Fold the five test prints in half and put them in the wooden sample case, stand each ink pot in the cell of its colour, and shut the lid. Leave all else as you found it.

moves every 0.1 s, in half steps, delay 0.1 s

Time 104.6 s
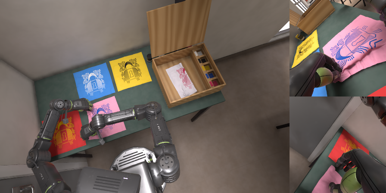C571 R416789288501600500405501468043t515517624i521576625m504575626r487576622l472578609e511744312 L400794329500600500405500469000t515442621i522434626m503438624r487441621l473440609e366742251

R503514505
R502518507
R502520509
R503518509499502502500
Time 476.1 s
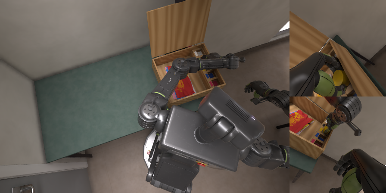C571 R647748340500600499483501599038t508506624i521562625m504557625r488558622l472559609e687700250 L604771399480598495526500404034t515479624i524430625m507430625r490457555l478458551e545714361

hold
hold
hold
Lt501490498i499505499m499505498
L499496498t500498500i500501500m500501500
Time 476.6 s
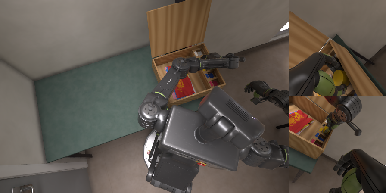C571 R647748340500600499483501599038t508506624i521562625m504557625r488558622l472559609e687700250 L604771399480598495526500404035t516479624i524430625m507430625r490457555l478458551e544714362

Lt500502500i500498500m500498500
L499494496t500503500i500496500m500496500
Lt500504500i500495500m500495500
Li500497500
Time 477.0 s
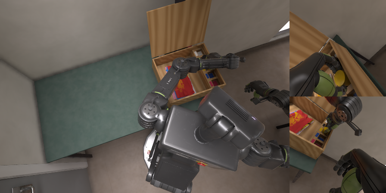C571 R647748340500600499483501599038t508506624i521562625m504557625r488558622l472559609e687700250 L604771399480598495526500404042t516482625i524426625m506426626r490457555l478458551e545714361

L496498499t500501500i500498500m500497500r500501501l500501501
Lr500501502
Lr500502506l501502505
Lr500501504l501501504
Lt499499500i499500500
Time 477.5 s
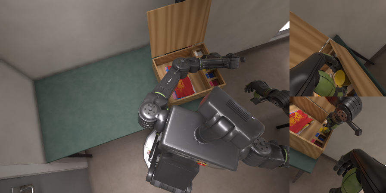C571 R647748340500600499483501599038t508506624i521562625m504557625r488558622l472559609e687700250 L604771399480598494526500404045t516483625i524424625m506423626r490458558l478460552e544714361

Lr500502503l500500502
Lr500502503
Lr500501503l500500502
L496498499
